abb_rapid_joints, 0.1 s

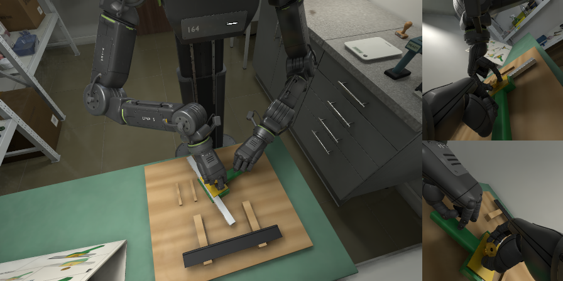R joints 22 33 -47 114 18 -72 36, 463 -95 53, 0 -1 -100, 95 31 -1, 25, tips 12 19 104, 20 56 106, 4 57 106, -9 36 47, -18 35 42. L joints 14 24 -43 105 45 -40 -21, 440 -20 40, 19 -32 -93, -48 80 -38, 0, tips 18 -37 67, 14 -45 106, 5 -36 62, -9 -34 56, -19 -33 51. Torso joints 821. Base. Camera 745 -173 613, -60 15 -79, 26 96 -2
T_ROB_R: MoveAbsJ [22.1,32.6,-47.1,113.8,17.9,-72.4,35.8], vmax, fine, tool0;
T_ROB_R: g_MoveTo 25.1;
T_ROB_R: Set_thumb [11.8,19.2,104.5];
T_ROB_R: Set_index [19.8,56.4,105.7];
T_ROB_R: Set_middle [4.4,57.3,105.7];
T_ROB_R: Set_ring [-8.6,36.1,47.2];
T_ROB_R: Set_little [-18.3,35.3,42.5];
T_ROB_L: MoveAbsJ [13.8,24.4,-43.5,104.6,45.0,-40.3,-20.8], vmax, fine, tool0;
T_ROB_L: g_MoveTo 0.0;
T_ROB_L: Set_thumb [18.0,-36.9,67.5];
T_ROB_L: Set_index [13.5,-45.1,105.9];
T_ROB_L: Set_middle [4.9,-36.4,62.4];
T_ROB_L: Set_ring [-8.6,-34.2,55.6];
T_ROB_L: Set_little [-19.0,-32.6,50.5];
Set_torso [820.9];
Set_base [0.0,0.0,0.0];

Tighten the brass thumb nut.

T_ROB_R: MoveAbsJ [27.9,38.8,-50.3,109.8,39.1,-60.7,11.7], vmax, fine, tool0;
T_ROB_R: g_MoveTo 32.5;
T_ROB_R: Set_thumb [12.3,15.2,104.5];
T_ROB_R: Set_index [19.8,62.0,105.7];
T_ROB_R: Set_middle [4.4,62.2,105.6];
T_ROB_R: Set_ring [-8.7,35.3,48.2];
T_ROB_R: Set_little [-18.1,34.8,43.9];
T_ROB_L: MoveAbsJ [14.1,23.7,-44.1,102.5,44.7,-40.1,-21.4], vmax, fine, tool0;
T_ROB_L: Set_thumb [18.5,-37.1,67.4];
T_ROB_L: Set_index [9.1,-48.7,106.3];
T_ROB_L: Set_middle [5.6,-36.2,62.0];
T_ROB_L: Set_ring [-8.7,-34.1,55.8];
T_ROB_L: Set_little [-18.2,-32.6,51.1];
Set_torso [819.9];
